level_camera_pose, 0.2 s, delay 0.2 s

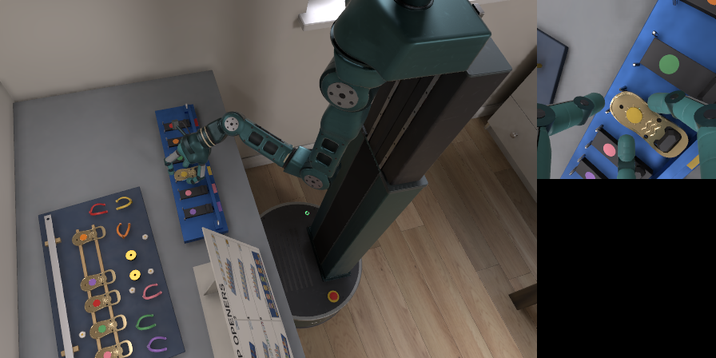R -166 1084 625, -38 91 -15, 88 41 25, 49, tips 0 -33 152, 29 16 152, -28 16 153. Base. Camera 1135, 7 87 49, 100 -9 0
R458771406462591485588541525049t500500500i500500500m500500500 B500500500

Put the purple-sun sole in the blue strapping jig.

R450763392463592485587540528049i501500500
